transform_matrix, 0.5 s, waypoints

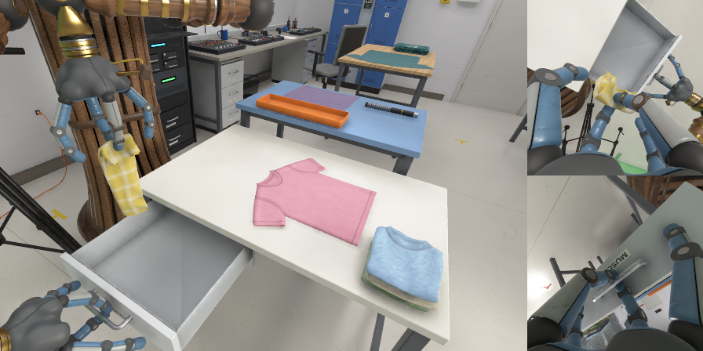R 748 -262 624, -27 73 -63, -22 59 78, 0, tips 0 -8 178, 115 0 177, -2 5 175, -116 0 177. L 570 -123 928, 13 6 -99, 98 17 13, 0, tips 0 8 179, 76 0 179, -1 -11 178, -75 0 179. Base. Camera 1191 -205 1231, -63 53 -57, 61 79 6
right matrix: -0.936 -0.221 -0.273 0.748 -0.351 0.589 0.728 -0.262 -0.001 0.778 -0.629 0.624; gripper: 0.000; thumb: 0.000 -0.008 0.178; index: 0.115 0.000 0.177; middle: -0.002 0.005 0.175; ring: -0.116 0.000 0.177
left matrix: -0.173 0.977 0.125 0.570 0.984 0.167 0.057 -0.123 0.035 0.133 -0.990 0.928; gripper: 0.000; thumb: 0.000 0.008 0.179; index: 0.076 0.000 0.179; middle: -0.001 -0.011 0.178; ring: -0.075 0.000 0.179
base: 0.000 0.000 0.000

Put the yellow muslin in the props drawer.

right matrix: -0.935 -0.220 -0.278 0.748 -0.354 0.579 0.734 -0.262 0.000 0.785 -0.620 0.625; thumb: 0.000 0.016 0.161; index: 0.116 0.000 0.176; middle: 0.000 -0.024 0.152
left matrix: -0.089 0.977 0.192 0.587 0.994 0.076 0.073 -0.148 0.057 0.197 -0.979 0.893; thumb: 0.000 -0.017 0.161; index: 0.075 0.000 0.179; middle: 0.000 0.025 0.151
